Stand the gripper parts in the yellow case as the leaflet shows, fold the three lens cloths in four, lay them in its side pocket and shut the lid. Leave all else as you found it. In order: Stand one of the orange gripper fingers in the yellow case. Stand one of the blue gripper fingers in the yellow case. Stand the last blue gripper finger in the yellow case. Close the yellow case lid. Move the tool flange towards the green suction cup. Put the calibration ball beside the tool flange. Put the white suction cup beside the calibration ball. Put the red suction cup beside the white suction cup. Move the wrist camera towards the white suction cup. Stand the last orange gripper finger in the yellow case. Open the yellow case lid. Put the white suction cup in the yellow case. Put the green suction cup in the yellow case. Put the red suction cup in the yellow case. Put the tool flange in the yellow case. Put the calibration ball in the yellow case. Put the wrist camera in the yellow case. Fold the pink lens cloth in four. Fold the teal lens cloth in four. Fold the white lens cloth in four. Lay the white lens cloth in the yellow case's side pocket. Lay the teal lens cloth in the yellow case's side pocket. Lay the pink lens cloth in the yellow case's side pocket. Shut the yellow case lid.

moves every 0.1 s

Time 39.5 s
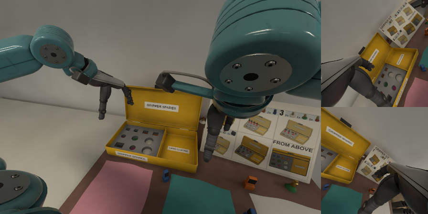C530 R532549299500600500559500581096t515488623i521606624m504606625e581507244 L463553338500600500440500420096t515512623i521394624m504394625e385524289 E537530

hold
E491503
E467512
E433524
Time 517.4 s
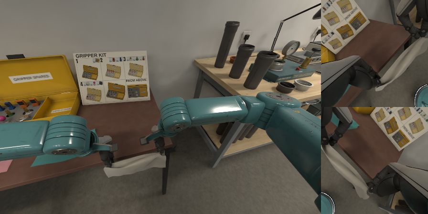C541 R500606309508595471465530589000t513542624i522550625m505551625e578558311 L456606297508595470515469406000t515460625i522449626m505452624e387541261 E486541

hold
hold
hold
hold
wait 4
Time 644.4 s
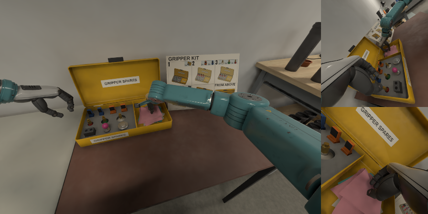C541 R487612370499600506475494597014t515532625i521561625m504562626e561559313 L411577330511598514437517425021t515471624i521435626m504436625e373539238 E486541

R500506500
R500505500
R500506500
R500506500m500500499
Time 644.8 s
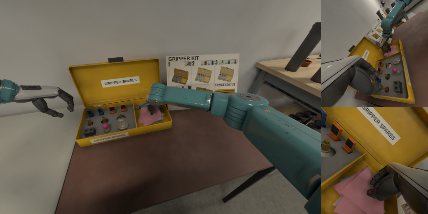C541 R487614371499600506475494597014t515532625i521561625m504561625e560560313 L411577330511598514437517425021t515471624i521435626m504436625e373539238 E486541

R500507500
R500507500
R501507500
R500500500
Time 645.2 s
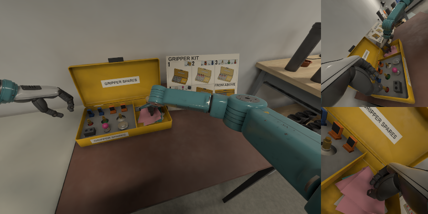C541 R487615371499600506474494596013t514532625i521561625m504561624e560561313 L411577330511598514437518425021t515471624i521435626m504436625e373539238 E486541

Rt501500499m500501501
hold
hold
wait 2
Rt500500501
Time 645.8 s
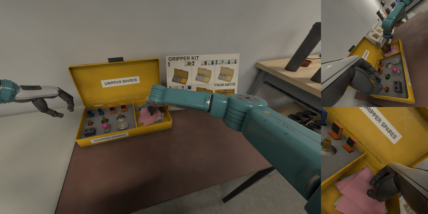C541 R487615371499600506475494597014t515532624i521561625m504561625e560561313 L411577330511598514437517425021t515471624i521435626m504436625e373539238 E486541

Rm500501501
R501497500
R501493500
R500488501
R500484501
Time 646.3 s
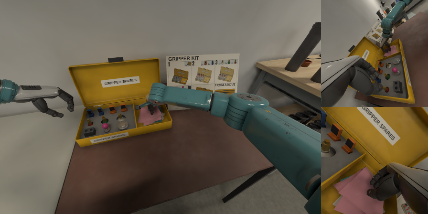C541 R487612371499600506475494597014t515532625i521561625m504562626e561559313 L411577330511598514437517425021t515471624i521435626m504436625e373539238 E486541

R500482500m500499500
R501482500499500501500m500499499
R504484502
R508486503
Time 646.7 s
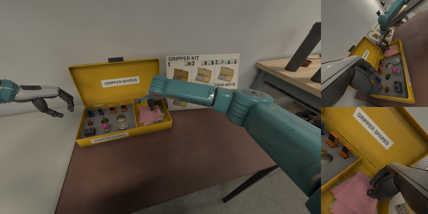C541 R488605371498600505475495597014t515532625i521561625m504561625e562556314 L411577330511598514437517425021t515471624i521435626m504436625e373539238 E486541

R511489503
R512492504
R510495504
R508496503
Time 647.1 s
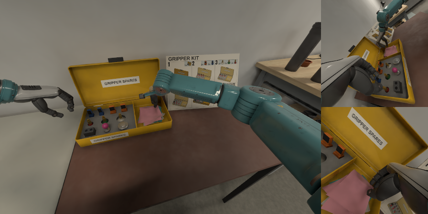C541 R492601372498600505475495597014t515532625i521561625m504561625e566555314 L411577330511598514437517425021t515471624i521435626m504436625e373539238 E486541

hold
R502499500
hold
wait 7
R500501500
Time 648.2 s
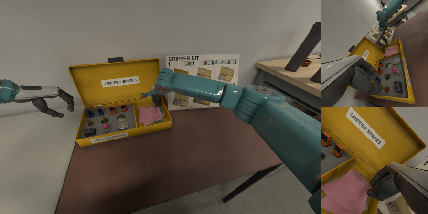C541 R494601373498600505475495597014t515532625i521561625m504561625e567554314 L411577330511598514437517425021t515471624i521435626m504436625e373539238 E486541

R500504500
R500506500
R500506500
R500506500
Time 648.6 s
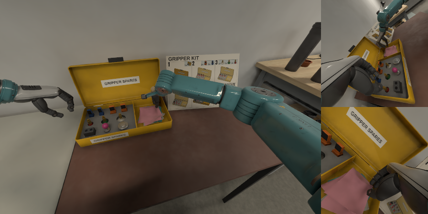C541 R494603373498600505475495597014t515532625i521561625m504561625e567555314 L411577330511598514437517425021t515471624i521435626m504436625e373539238 E486541

R500506500
R501506500e500499500
R501506500
R501505500
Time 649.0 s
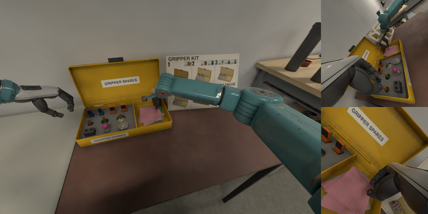C541 R494605373498600505475495597014t515532625i521561625m504561625e567556314 L411577330511598514437518425021t515471624i521435626m504436625e373539238 E486541

R500506499
R500506500
R500506500500500499500
R500506500
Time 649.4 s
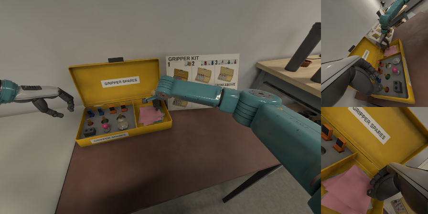C541 R494608373499600505475495597014t515532625i521561625m504561625e567557313 L411577330511598514437517425021t515471624i521435626m504436625e373539238 E486541

R500506499
R501506500
R501506500
R501506500
